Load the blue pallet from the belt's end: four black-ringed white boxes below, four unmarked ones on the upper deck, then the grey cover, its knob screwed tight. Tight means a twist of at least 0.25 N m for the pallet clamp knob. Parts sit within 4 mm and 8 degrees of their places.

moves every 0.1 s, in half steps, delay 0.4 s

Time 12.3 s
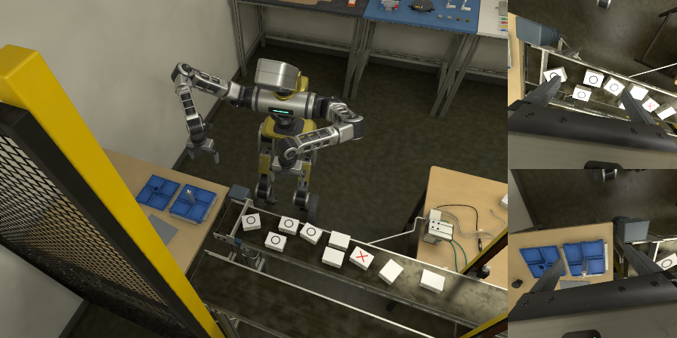C553 R417816504500600500596500472110e400748573 L509801457500600500596500472110e573757487

hold
L516500498
L539500495
L563500492
L580500489
L587500489
L589500490e566510520
L587500489e562510522
L587500489e558514522
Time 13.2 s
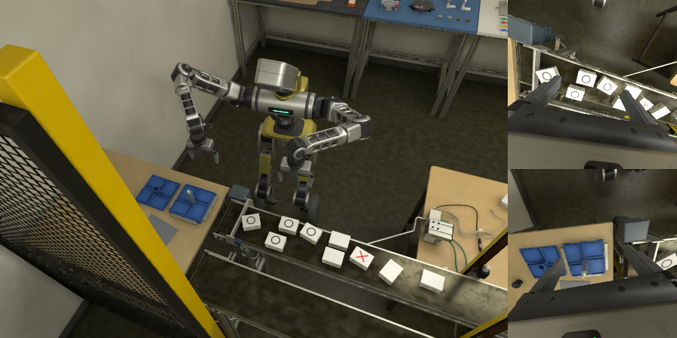C553 R417816504500600500596500472110e400748573 L522801455500600500596500472110e584759489

L577500489
L560500492
L537500496
L516500498
hold
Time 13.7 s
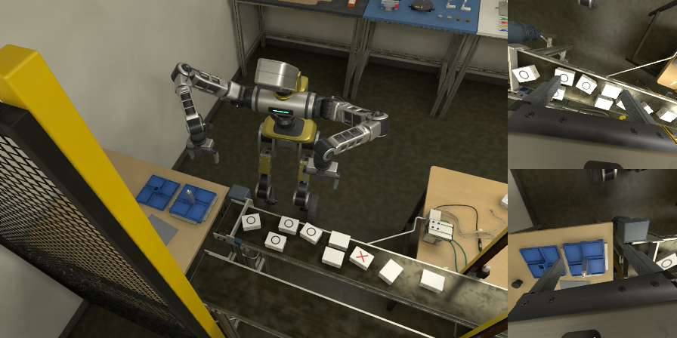C553 R417816504500600500596500472110e400748573 L545801452500600500596500472110e601763495

hold
hold
R498498499500502500500
R493496500498504499500
R488492499495508497500
R483488501492514497500
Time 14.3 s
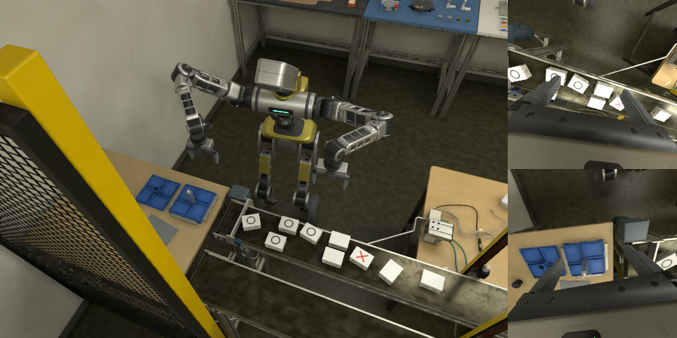C553 R417816504500600500596500472110e400748573 L550801452500600500596500472110e604764496

R477484499491518496500
R471482500487522494500e492506533
R466478501487526491500
R464476503485528490500
R460476502482532488500
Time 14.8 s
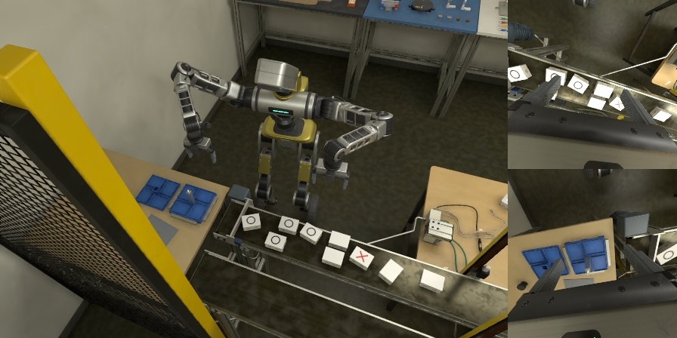C553 R414814504502600496593497464110e399749576 L550801452500600500596500472110e604764496

R457476503481536485500e488526547
R456476504481536482500e489528548
R456476504478536478500e485538548
R457478503479538474500e484546545
R460482499478538471500e483554539 L500500500
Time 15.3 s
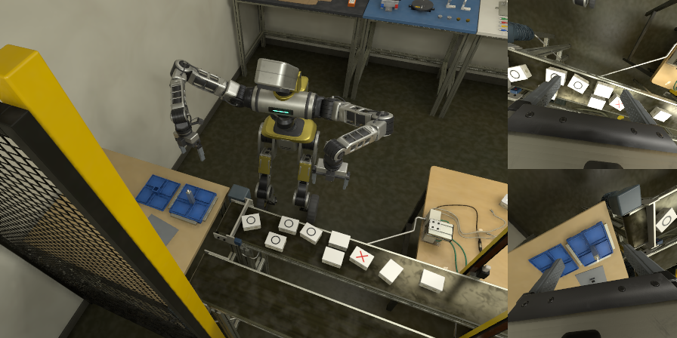C553 R404808505509597479579481442110e395754587 L550801452500600500596500472110e604764496

R463486497478538468500e484560535
R468488493478536464500
R473490487481532461500
R480492479482528459500
R488492471481526456500e484574494
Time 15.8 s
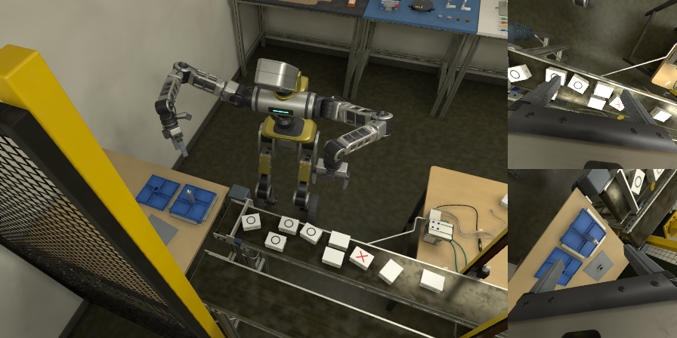C553 R392801505521585452541448425110e390769601 L550801452500600500596500472110e604764496

R500492461482522454500e483578482
R510490453485516454500e488572468
R520484446487512455500e488566456
R531476436488508456500e491552446
R544470431492502458500e494542433
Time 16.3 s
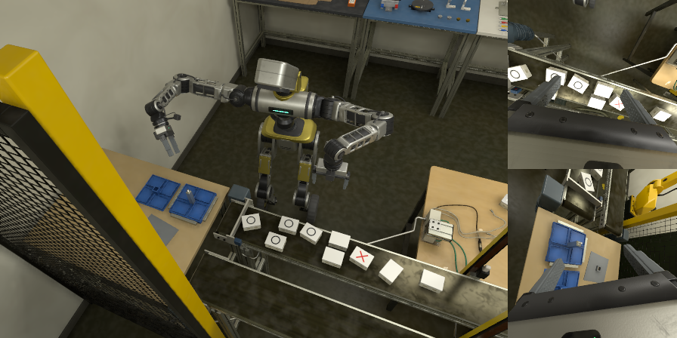C553 R387799498537563431495428431110e386788601 L550801452500600500596500472110e604764496

R555466429496498459500e498538424
R564476430508496460500e502528417
R572500432526496462500e506512412
R577530439546496468500e511502408
R578554449563498475500e516494407
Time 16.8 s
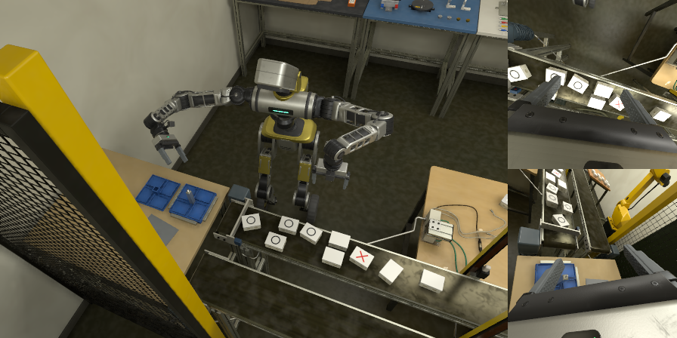C553 R397792481554538425461432438110e384803585 L550801452500600500596500472110e604764496

R573562460570504485500e520484412
R565558471570508496500e524476417
R555550479569512505500e527468427
R547542483564518512500e530462431
R537534488560524518500e532458435
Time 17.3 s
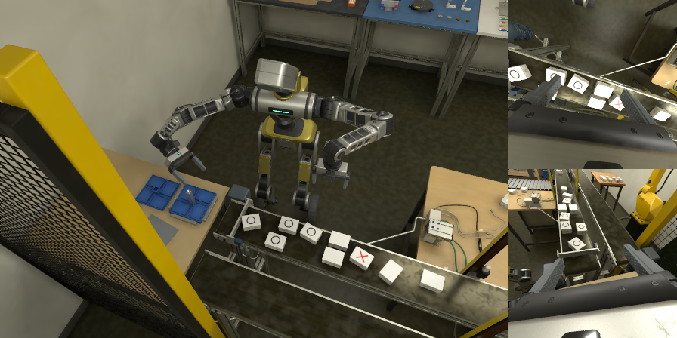C553 R416799466567549444449474418110e387804564 L550801452500600500596500472110e604764496

R527524492554526524500e533456443 Le502502501
R518514495547528527500e536454450
R510506499539532528500e532456459
R502500501532532531500e531460468
R497492501528532531500
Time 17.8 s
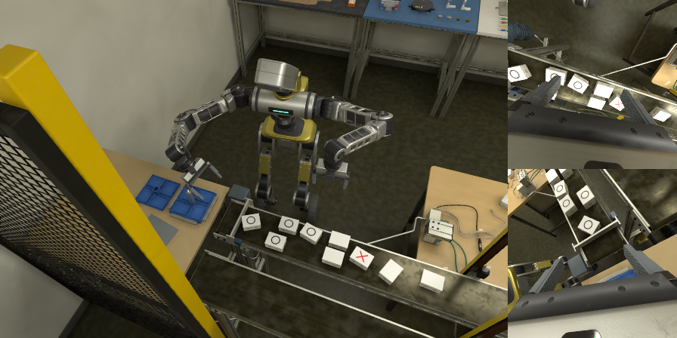C553 R430811461553581474435519426110e395795544 L550801452500600500596500472110e604764496

R496488499522530529500
R494486501515528527500e527462482
R492486504512524525500
R492484504510520521500
R492488502506518516500
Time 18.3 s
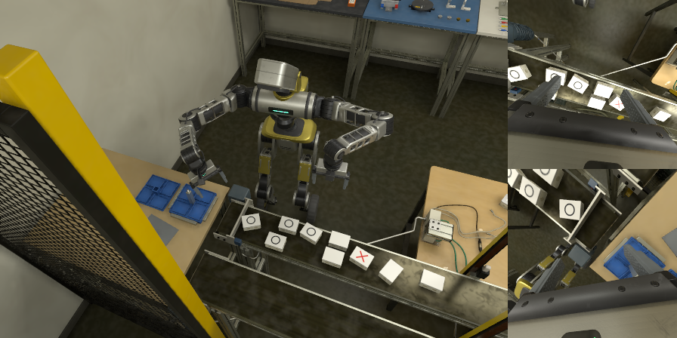C553 R431811461520598493410516459110e406782531 L550801452500600500596500472110e604764496

R496490499504514512500
R497494501503508507500
hold
hold
R500504500
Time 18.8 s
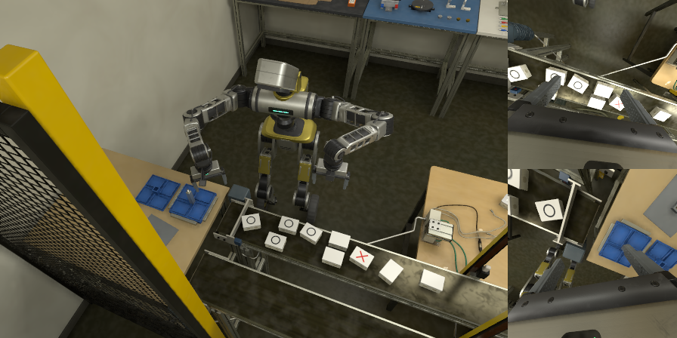C553 R429808462502600499403502477110e410776529 L550801452500600500596500472110e604764496

R497532493
R496564485501500503466
R494590479
R496602478500500500500
R494608477
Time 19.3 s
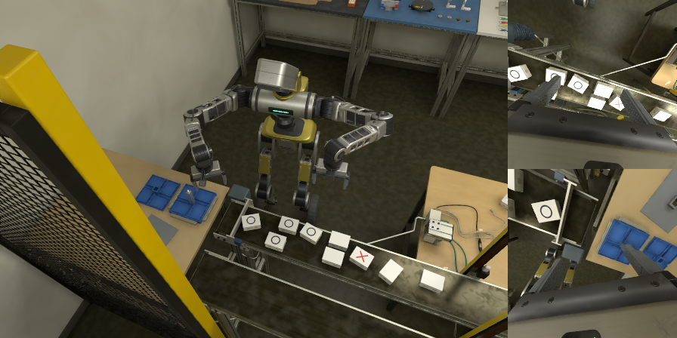C553 R429810461500600500402500479110e411776528 L550801452500600500596500472110e604764496

R494606477
R496590481
R496568485
R498538492
hold
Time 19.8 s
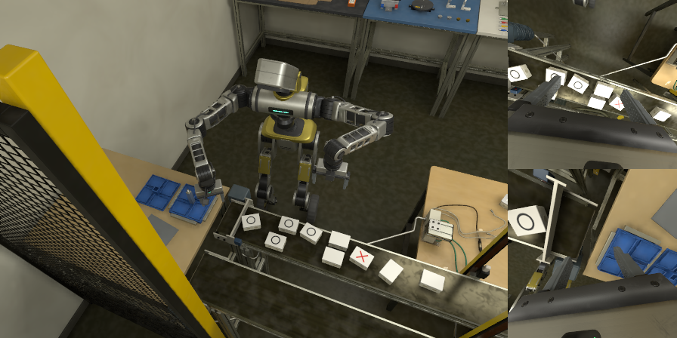C553 R427838455500600501402500479076e412789525 L550801452500600500596500472110e604764496

hold
hold
hold
B500500506
B500500517
R500500500 B500500530
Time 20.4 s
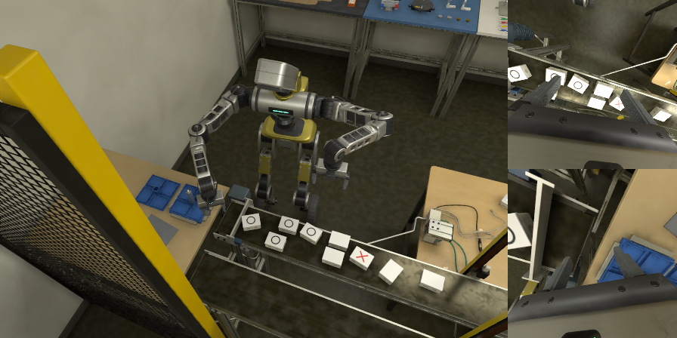C553 R427847453500600500402500479076e413793524 L550801452500600500596500472110e604764496

R503500499 L503500499 B500500541
B500500550
R503500499 L502500501 B500500559
R501500498 L502500501 B500500566
R501500498500498500500 B500500571
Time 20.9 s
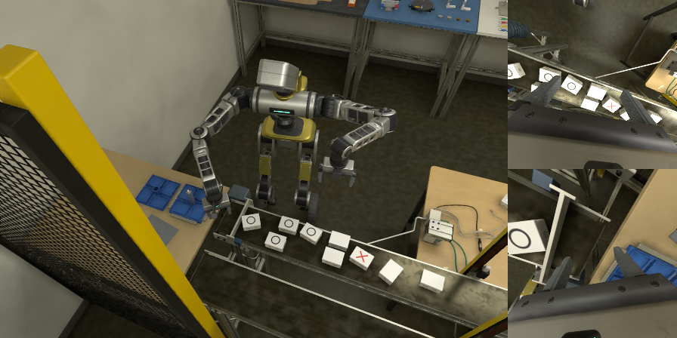C553 R437847446500600500404500471076e418793515 L561801455500600500598500480110e611764504

L502500501 B500500574
B500500576
B499500575
B499500572
B500500568
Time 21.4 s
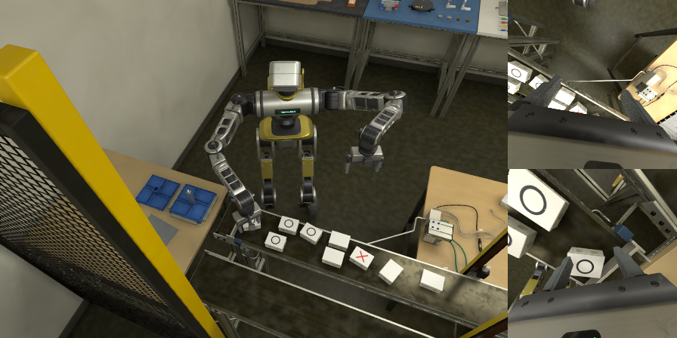C553 R474847431500600500415500447076e438793493 L591801471500600500600500506110e627764531

R500500500 B500500562
R500500500 B500500553
L498500499 B500500544
B500500533
R498500499 B500500522
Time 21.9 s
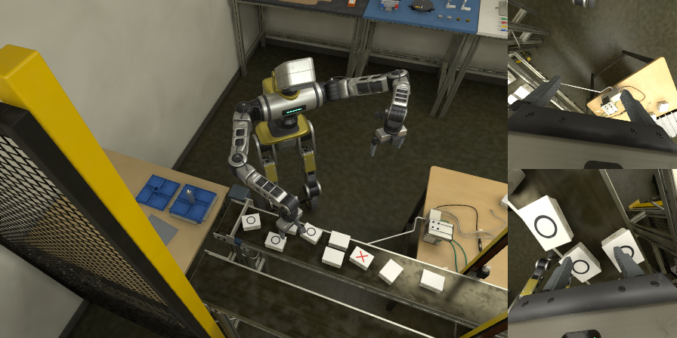C553 R512847425500600500431500427076e459793478 L616801494500600500595500530110e635764558

L498500499 B500500510
R496500499500502500500
hold
L498500499
hold
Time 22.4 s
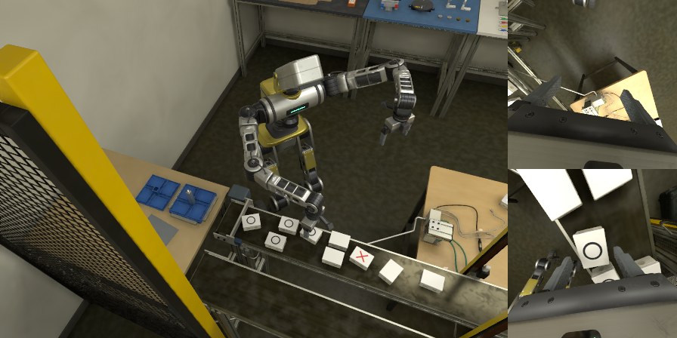C553 R533847427500600500442500419076e476793471 L626801508500600500590500543110e637764577

hold
R500516500
R500530500
R500534500
R500532500
R500526500
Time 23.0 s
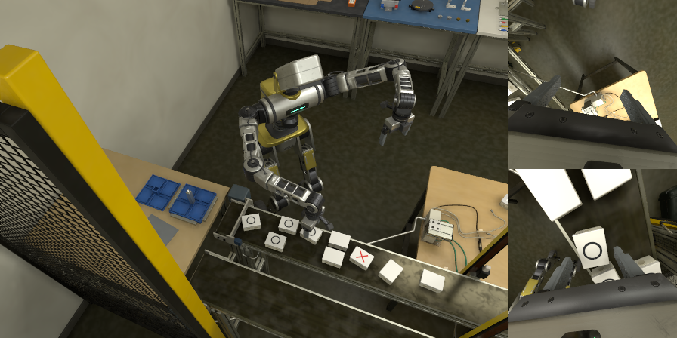C553 R532847427499600500441500419076e475793471 L626801508500600500591500542110e637764577

R500518500
R500510500
hold
hold
R500500500500500500474
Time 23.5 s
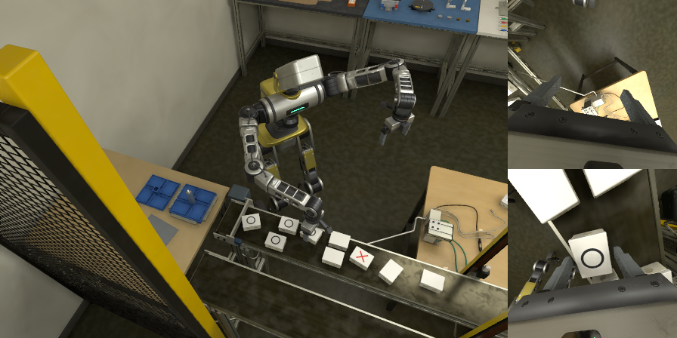C553 R532855426499600500441500419076e476798471 L626801508500600500591500542110e637764577

hold
hold
hold
hold
hold
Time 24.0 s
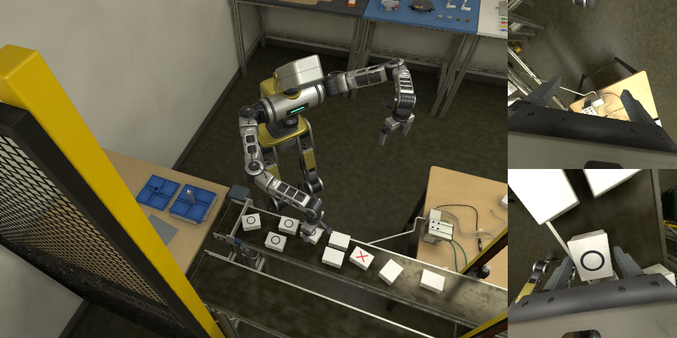C553 R532856426499600500441500419062e476798471 L626801508500600500591500542110e637764577

R500466500
R494432501500502500500
R473418508500508500500
R444424518500516500500
R420442523500524500500
R405462530503528499500
R398476533503530499500
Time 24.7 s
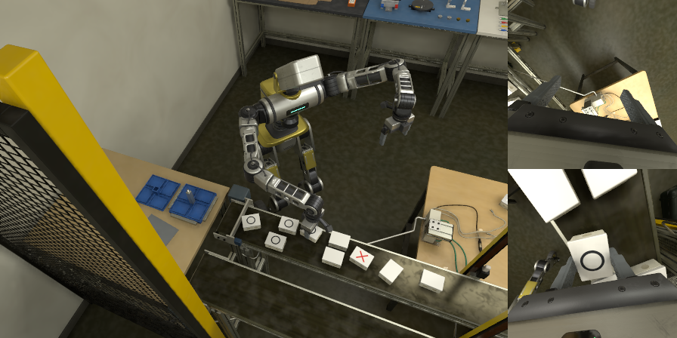C553 R531847427500600500440499420059e472792470 L626801508500600500591500542110e637764577

R394486532502530501500
R394492532502530501500
R394494532500532500500
R394494532500532500500
R394494532502532501500
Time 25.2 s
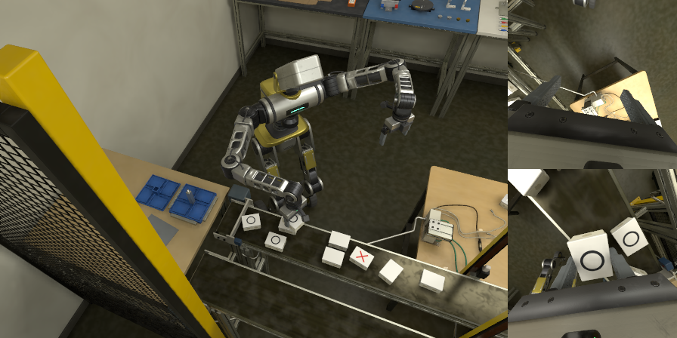C553 R507835434500600499422500437059e445789475 L626801508500600500591500542110e637764577

R394494532502530501500
R395494531500530500500
R397494532500532500500
R396494534502532501500
R394494532502530501500
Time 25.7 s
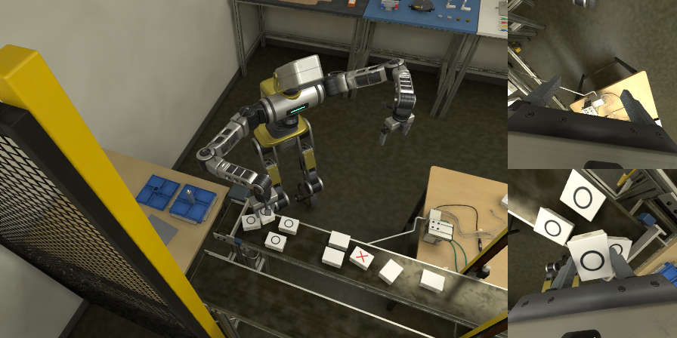C553 R481833442500600499408500460059e425790486 L626801508500600500591500542110e637764577

R395494531500530500500
R397494532500530500500
R397494532502530501500
R395494531502532501500e474510567
R394494532500532500500e479514563 Le500502500
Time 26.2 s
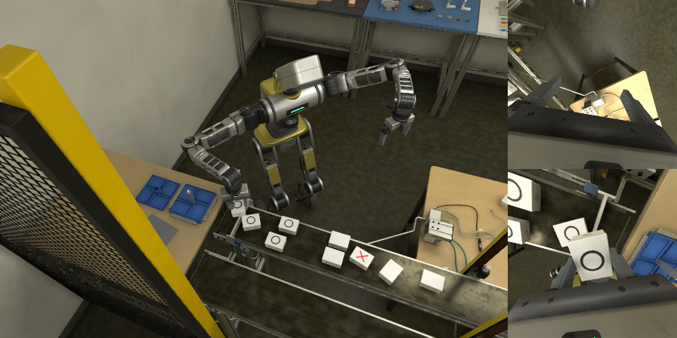C553 R451831451500600500401500489059e407792505 L626801508500600500591500542110e637764577

R394494532500530500500
R400496531500530500500e486496553
R413496526501526503500e492482545 Le500498500
R432494519501520503500e497474534
R463496512500510500500
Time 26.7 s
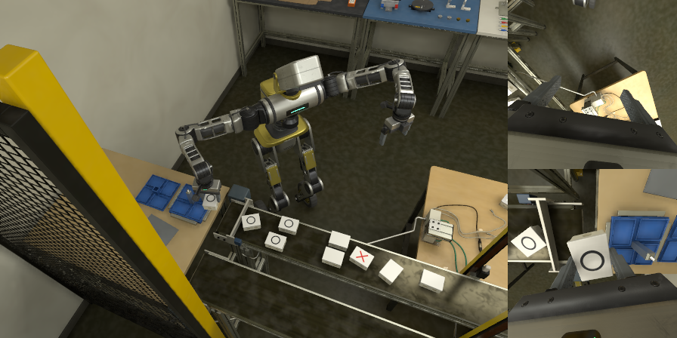C553 R422830459500600500402500519059e398795525 L626801508500600500591500542110e637764577

hold
R498500499
hold
R501504498
R503518499
